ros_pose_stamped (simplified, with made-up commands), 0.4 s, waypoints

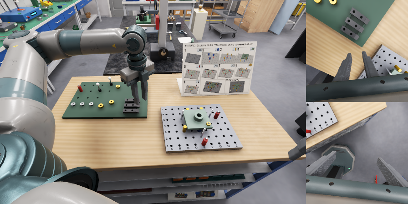R 453 -260 224, 0 0 -100, 0 -100 0, 128. L 481 320 148, 0 -1 -100, 96 -29 0, 32. Base. Head 31 45. Camera 125 42 581, 61 36 -71, 51 -86 0
right_pose: {position: {x: 0.4531, y: -0.2604, z: 0.2241}, orientation: {x: -1.000, y: 0.000, z: 0.001, w: 0.000}}
right_gripper: {position: 0.1280}
left_pose: {position: {x: 0.4811, y: 0.3203, z: 0.1483}, orientation: {x: 0.804, y: 0.594, z: -0.004, w: 0.003}}
left_gripper: {position: 0.0323}
base: {forward: 0.0000, left: 0.0000, turn_left: 0.000}
head: {pan: 0.540, tilt: 0.784}

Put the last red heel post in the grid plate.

right_pose: {position: {x: 0.4531, y: -0.2602, z: 0.2237}, orientation: {x: -1.000, y: 0.000, z: 0.001, w: 0.000}}
left_pose: {position: {x: 0.4739, y: 0.4944, z: 0.1481}, orientation: {x: 0.804, y: 0.595, z: -0.002, w: 0.000}}
base: {forward: 0.0001, left: -0.0001, turn_left: 0.000}
